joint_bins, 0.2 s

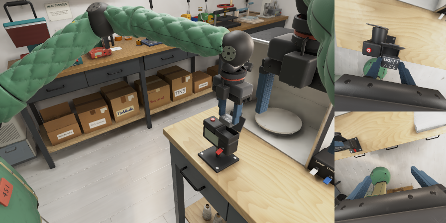R joints 150 60 -125 105 -59 102 -141, 646 -418 394, 0 0 -100, 0 -100 0, 110. L joints 116 9 -105 84 116 -83 70, 776 -164 213, 0 0 -100, 0 -100 0, 47. Torso joints 551. Camera 352 -556 605, 40 74 -55, 86 -51 -7

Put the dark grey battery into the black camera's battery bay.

128 128 128 128 128 128 128 255 125 128 127 128 126 130 128 95 128
